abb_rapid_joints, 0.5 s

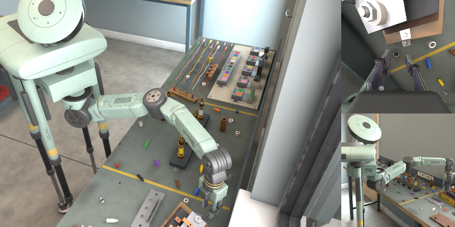R joints -39 109 101 56 68 91 -102, 868 126 905, 0 0 -100, -100 6 0, 34. Torso joints 602. Base. Camera 1235 -385 1854, -57 51 -64, 66 75 0
MoveAbsJ [-39.4,108.8,101.4,56.4,67.8,91.4,-102.1], vmax, fine, tool0;
g_MoveTo 34.2;
Set_torso [602.1];
Set_base [0.0,0.0,0.0];

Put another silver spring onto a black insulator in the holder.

MoveAbsJ [-38.5,108.2,102.4,55.3,68.3,90.5,-105.8], vmax, fine, tool0;
Set_base [-0.1,0.1,0.0];
